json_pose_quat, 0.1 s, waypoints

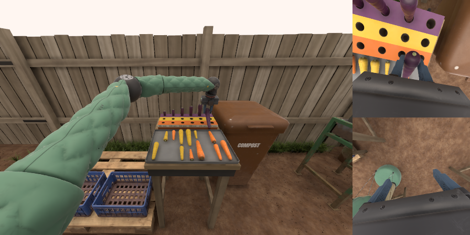R 426 -606 294, 0 0 -100, 0 -100 0, 110. L 963 -41 138, 16 4 -99, 21 -98 0, 34. Base. Head 12 27. Camera 150 14 500, 87 19 -46, 21 -98 -1
{"right": {"position": [0.426, -0.606, 0.294], "rotation": [0.001, -1.000, 0.000, 0.001], "gripper": 0.110}, "left": {"position": [0.963, -0.041, 0.138], "rotation": [0.011, -0.991, -0.104, -0.082], "gripper": 0.034}, "base": [0.000, 0.000, 0.000], "head": [0.213, 0.473]}

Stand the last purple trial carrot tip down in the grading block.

{"left": {"position": [1.000, -0.047, 0.157], "rotation": [0.018, -0.980, -0.103, -0.168], "gripper": 0.030}, "head": [0.202, 0.475]}
